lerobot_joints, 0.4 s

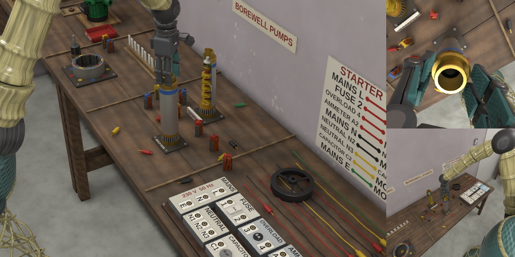R joints 154 6 8 113 -13 -43 78, 674 -195 271, -1 0 -100, -90 -43 1, 52. Torso joints 638. Base. Camera -387 -1409 1248, 56 58 -59, 72 -70 -1
{"j1.pos": 153.5, "j2.pos": 5.6, "j3.pos": 7.5, "j4.pos": 112.6, "j5.pos": -12.7, "j6.pos": -42.7, "j7.pos": 78.1, "grip.pos": 47, "t1.pos": 637.6, "forward.pos": 0.0, "left.pos": 0.0, "turn_left.pos": 0.0}

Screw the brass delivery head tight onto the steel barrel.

{"j1.pos": 151.1, "j2.pos": 16.3, "j3.pos": 16.3, "j4.pos": 112.4, "j5.pos": -30.6, "j6.pos": -47.2, "j7.pos": 45.3, "grip.pos": 47, "t1.pos": 638.9, "forward.pos": 0.1, "left.pos": 0.0, "turn_left.pos": 0.0}
